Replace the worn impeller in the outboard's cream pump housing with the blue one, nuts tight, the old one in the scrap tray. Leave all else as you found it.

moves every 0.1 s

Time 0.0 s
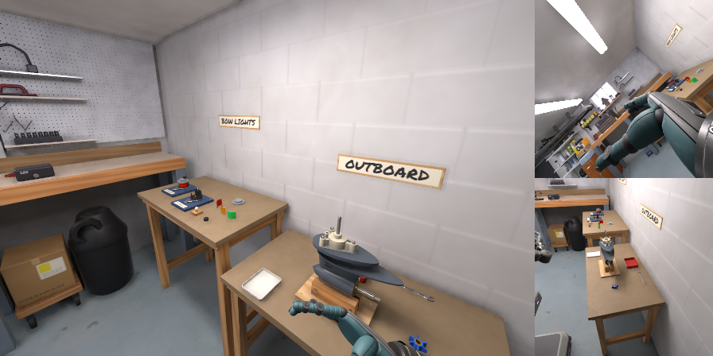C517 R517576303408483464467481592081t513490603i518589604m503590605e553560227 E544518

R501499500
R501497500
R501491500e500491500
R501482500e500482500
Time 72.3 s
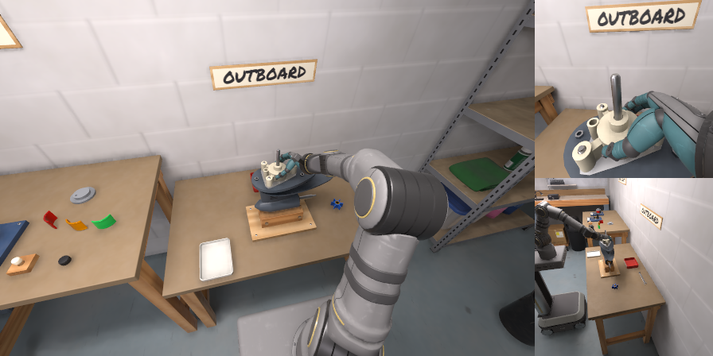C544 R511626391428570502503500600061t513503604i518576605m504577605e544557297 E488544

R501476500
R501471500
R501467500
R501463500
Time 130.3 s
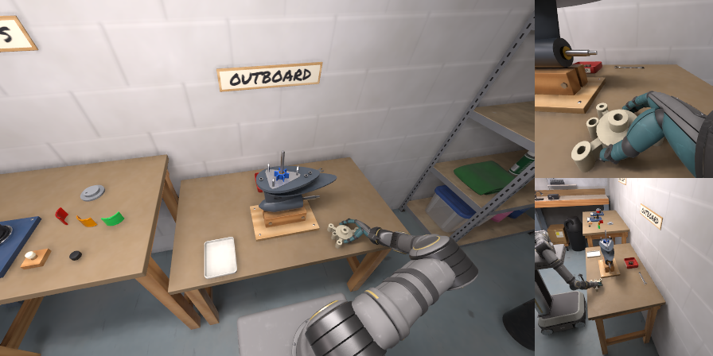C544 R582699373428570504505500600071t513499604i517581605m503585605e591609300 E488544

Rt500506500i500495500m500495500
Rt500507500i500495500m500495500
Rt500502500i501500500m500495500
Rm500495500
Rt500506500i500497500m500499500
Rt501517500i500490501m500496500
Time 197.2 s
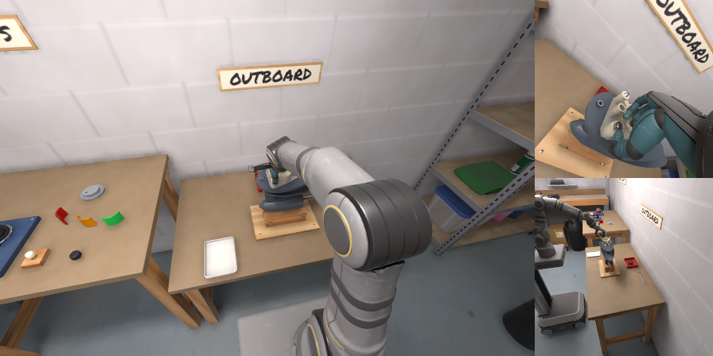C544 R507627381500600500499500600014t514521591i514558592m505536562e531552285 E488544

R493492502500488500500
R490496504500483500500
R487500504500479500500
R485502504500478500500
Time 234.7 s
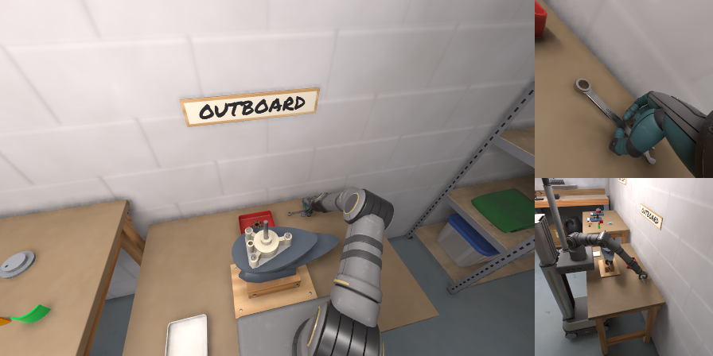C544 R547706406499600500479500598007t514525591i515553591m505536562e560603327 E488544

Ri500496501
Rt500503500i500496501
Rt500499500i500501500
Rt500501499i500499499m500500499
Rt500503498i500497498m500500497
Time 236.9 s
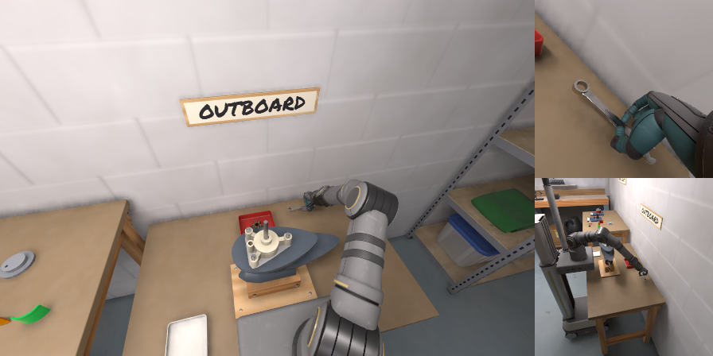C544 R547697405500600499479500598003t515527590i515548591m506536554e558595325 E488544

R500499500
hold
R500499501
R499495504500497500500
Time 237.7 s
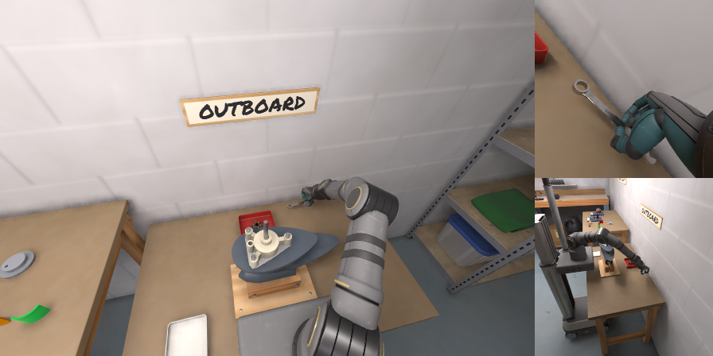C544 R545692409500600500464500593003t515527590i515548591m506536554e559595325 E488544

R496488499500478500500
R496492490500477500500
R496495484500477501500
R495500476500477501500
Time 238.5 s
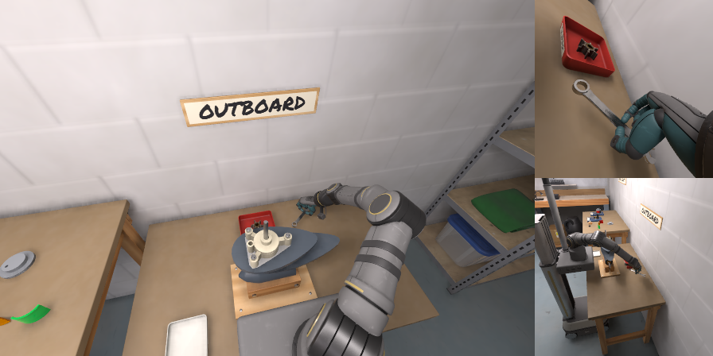C544 R541693392500600501421499561003t515527590i515548591m506536554e570596320 E488544

R494511469500487500500
R496506482
hold
hold
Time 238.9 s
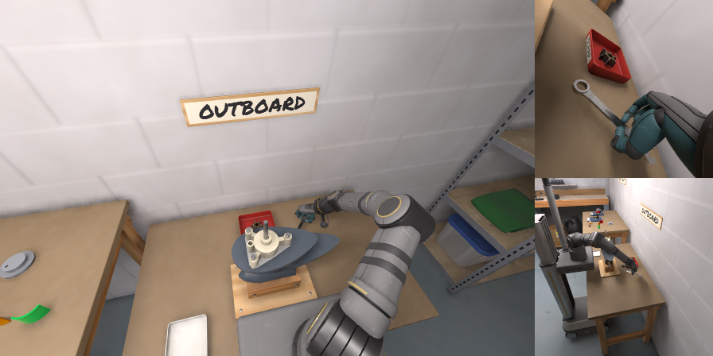C544 R540696386500600501416499554003t515527590i515548591m506536554e573596317 E488544

R500500500499500500500
hold
hold
hold
B498498500
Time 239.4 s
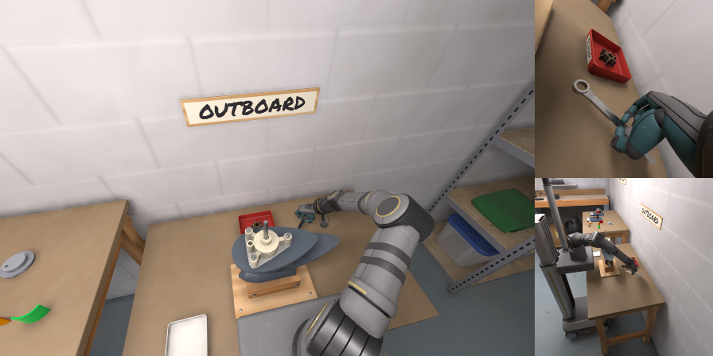C544 R540696386500600500416500554003t515527590i515548591m506536554e573596317 E488544

B492494500
B484487501
B475479501
B467473501
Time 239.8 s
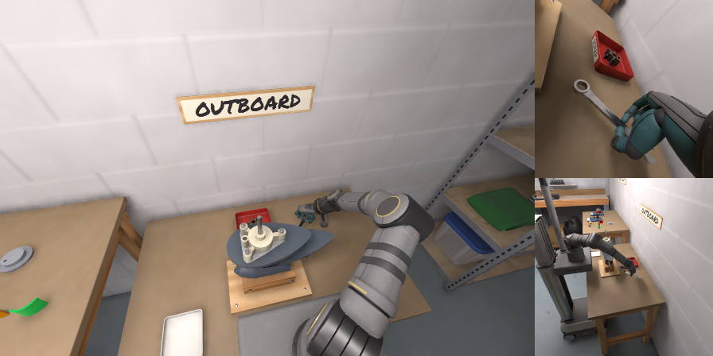C544 R541696386500600500416500554003t515527590i515548591m506536554e574596317 E488544

B461467501
B456463502
B451459502
B448457502
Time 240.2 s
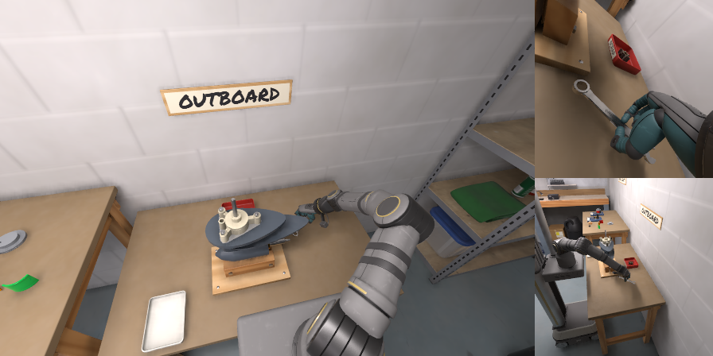C544 R540696386500600500416500554003t515527590i515548591m506536554e573596317 E488544

B447456501
B448457501
B450459502
B453461502
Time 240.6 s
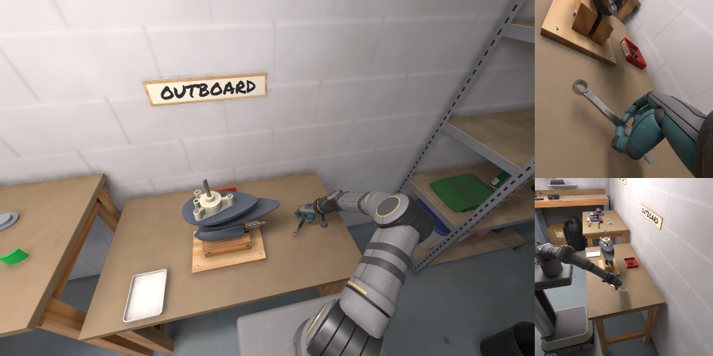C544 R540696386500600500416500554003t515527590i515548591m506536554e573596317 E488544

B458465502
B464470501
B471476501
B479482501
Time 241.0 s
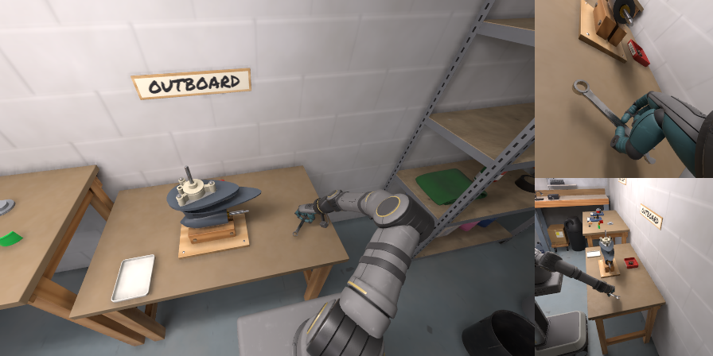C544 R540696386500600500416500554003t515527590i515548591m506536554e572596318 E488544

B487489501
hold
hold
hold
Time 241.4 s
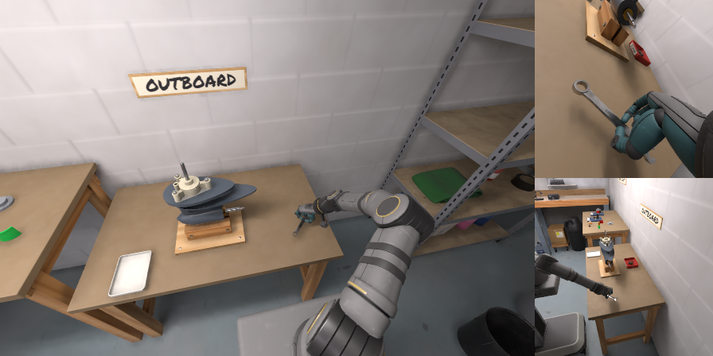C544 R540696386500600500416500554003t515527590i515548591m506536554e573596317 E488544

hold
hold
R501502500
R502506500
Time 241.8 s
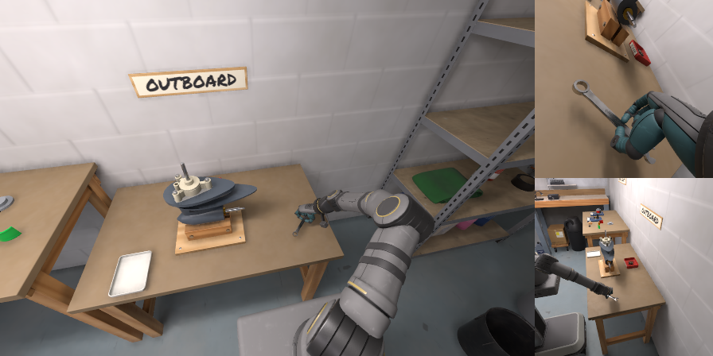C544 R540696386500600500416500554003t515527590i515548591m506536554e573596317 E488544

R504512499
R505517498
R505519499
R504518499
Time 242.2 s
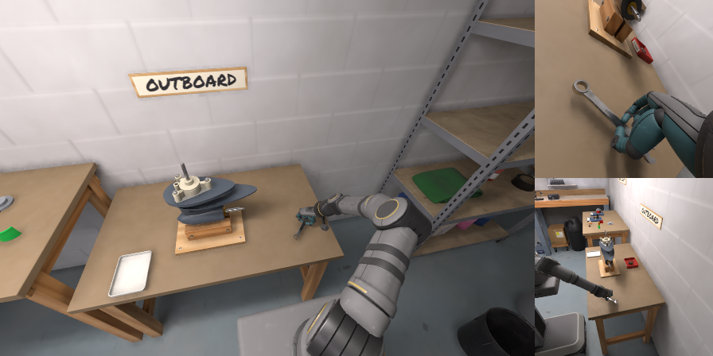C544 R542701385500600500416500554003t515527590i515548591m506536554e574600318 E488544

R502515500
R501512500
R500508500
R500505500
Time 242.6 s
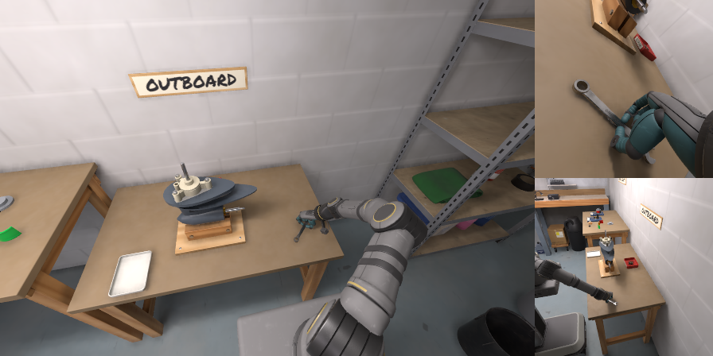C544 R542706385500600500416500554003t515527590i515548591m506536554e574604319 E488544

hold
hold
Rt500503500i501495498m500501501
hold
hold
R500500500
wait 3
R500500500
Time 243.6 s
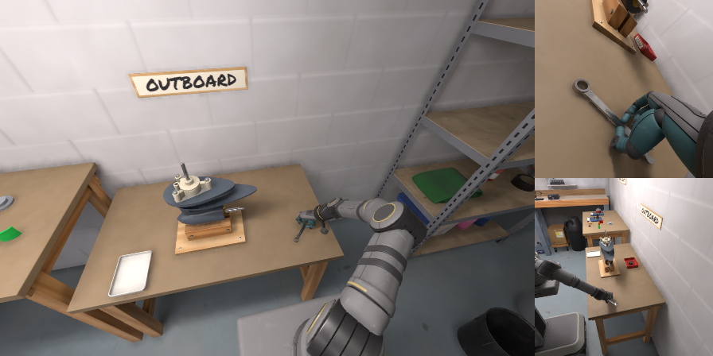C544 R542706386500600500416500554003t515527590i516548592m506537555e574604319 E488544

hold
hold
hold
Rt500502500i500497498
Rt500501500i500499500
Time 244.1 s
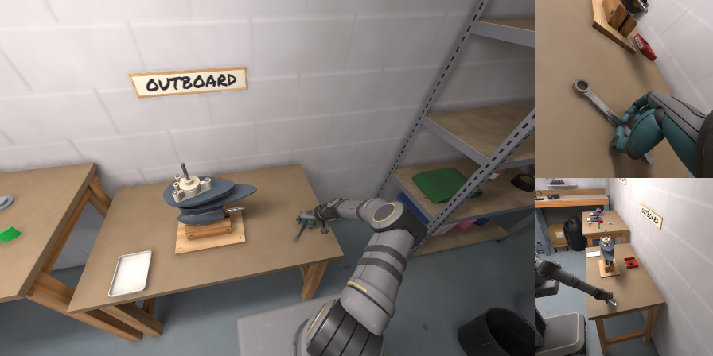C544 R542706385500600500416500554003t515527590i515548592m506537555e574604319 E488544

Rt500499500i500501500
Rt500498500i500501500
Rt500497500i500502500
Rt500497500i500503500
Rt499493501i499509500m500500501
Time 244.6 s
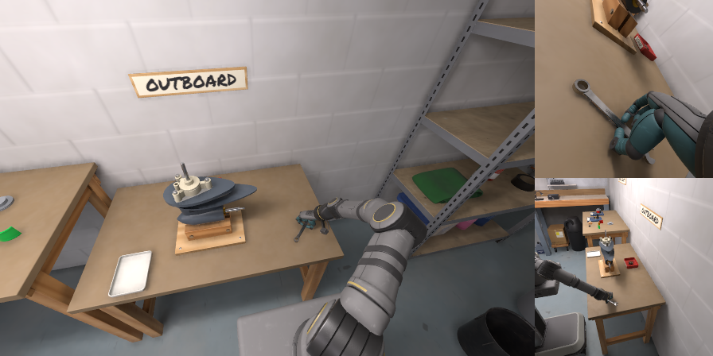C544 R542706385500600500416500554007t514524590i515550592m506537555e574604319 E488544

Ri499509500m500499504
Rt500497500m500500505
Ri499504500m500500505
hold
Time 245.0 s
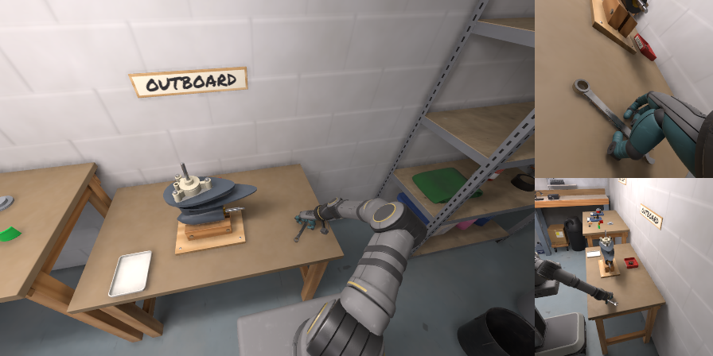C544 R542706385500600500416500554016t514519591i514559592m506537560e574604319 E488544

Rm500500502
hold
R500499500
R500498500
R500493500
R500488500i500499500
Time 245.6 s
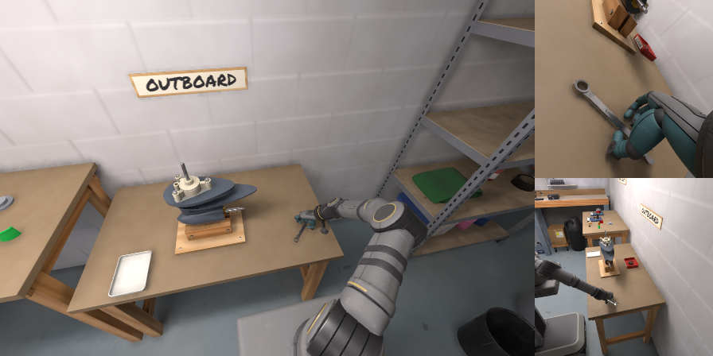C544 R542705385500600500416500554016t514520590i514560592m506537562e574604318 E488544

R500481500
R500477500
R500478500
R500483500
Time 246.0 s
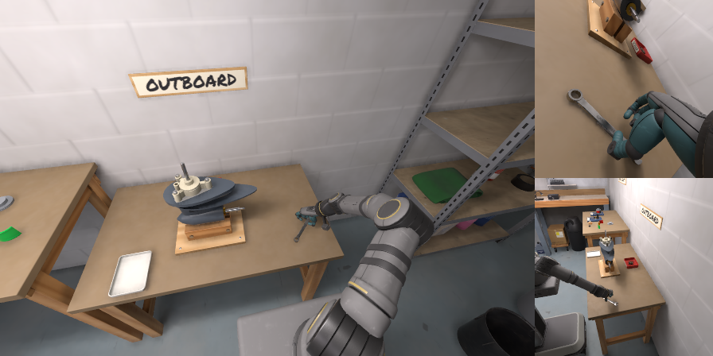C544 R542698385500600500416500554015t514520590i514559592m506537562e574598317 E488544

R500490500
hold
hold
hold
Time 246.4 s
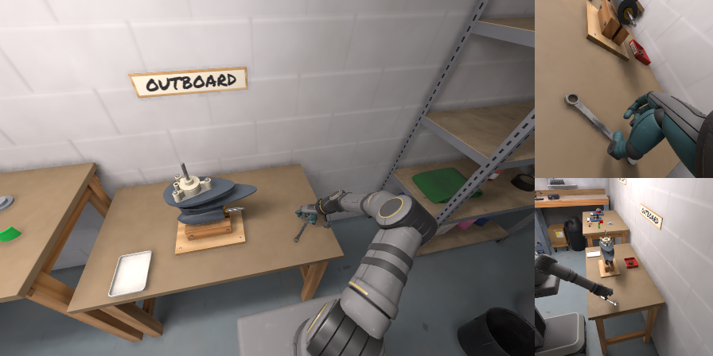C544 R542696385500600500416500554015t514520590i514559592m506537562e574596317 E488544

R502492501500503500500
R505482502500507500500
R511465504500514500500
R515453505500519500500
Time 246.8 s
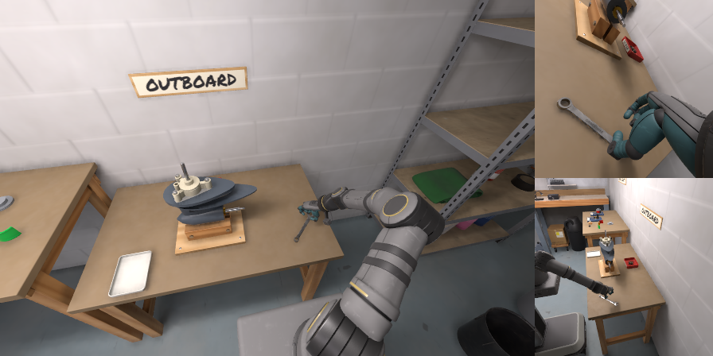C544 R545688386500600500422500563015t514520590i514559592m506537562e574592315 E488544

R518443506500523500500
R518440506500524500500
R519439506500525500500
R519439506500525500500
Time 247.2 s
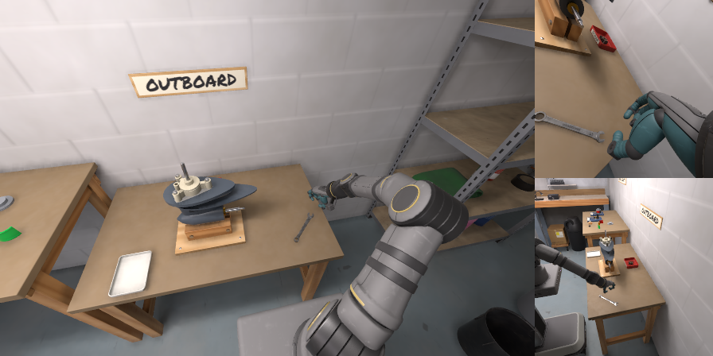C544 R551668388500600500443500582015t514520590i514559592m506537562e569576307 E488544

R519439506500525500500
R518439507500525500500
R519439507500525500500
R518439507500525500500
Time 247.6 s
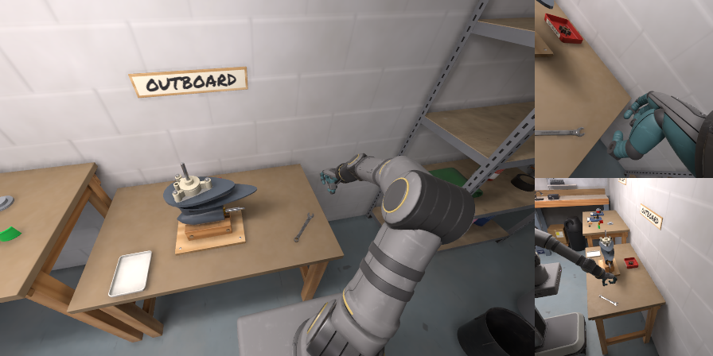C544 R559644391500600500474500597015t514520590i514559592m506537562e555561298 E488544

R518444505500525500500
R518450503500525500500
R517461500500525500500
R516469497500524500500
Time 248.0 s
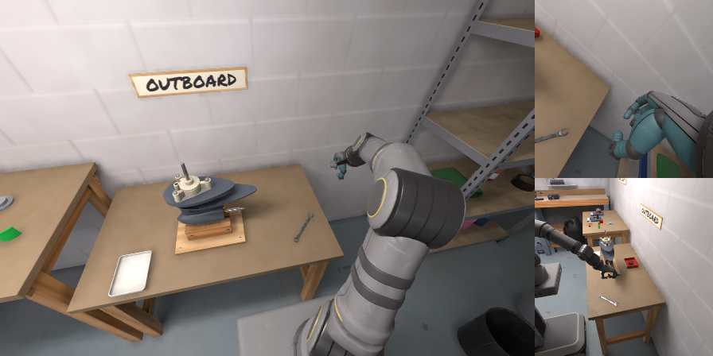C544 R564630391500600500500500600015t514520590i514559592m506537562e548557295 E488544

R515475495500524500500
R516478494500525500500
R516478495500525500500
R515480495500525500500
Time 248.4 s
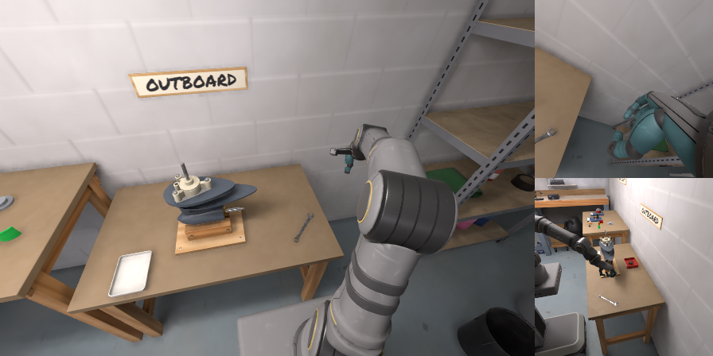C544 R569622389500600500529500596015t514520590i514559592m506537562e543555291 E488544

R514484494499525500500
R513491493500525500500
R511499493500525500500
R509507492500525500500
